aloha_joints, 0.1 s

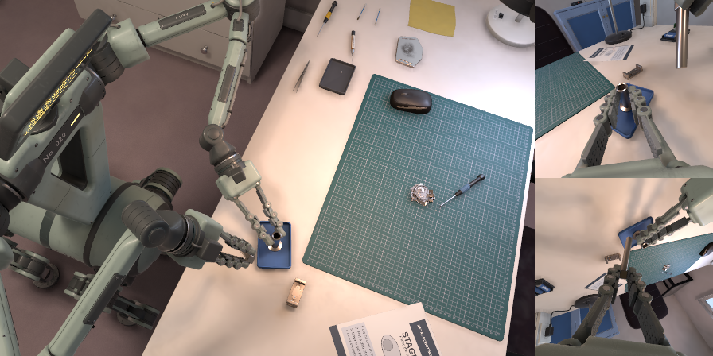R joints 92 45 -60 115 -98 89 -96, 561 -87 155, 52 31 -80, 14 89 44, 14. L joints 107 47 -114 131 -163 48 91, 587 20 47, 80 -48 -38, -52 -86 -1, 19. Torso joints 149. Camera 666 -376 1010, -13 47 -87, 93 37 6
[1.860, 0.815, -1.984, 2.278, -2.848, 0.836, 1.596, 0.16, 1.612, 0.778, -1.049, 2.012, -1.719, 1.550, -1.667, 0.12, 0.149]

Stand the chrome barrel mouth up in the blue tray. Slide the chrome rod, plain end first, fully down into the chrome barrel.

[1.860, 0.814, -1.984, 2.279, -2.846, 0.836, 1.595, 0.29, 1.612, 0.778, -1.049, 2.012, -1.719, 1.550, -1.667, 0.00, 0.149]
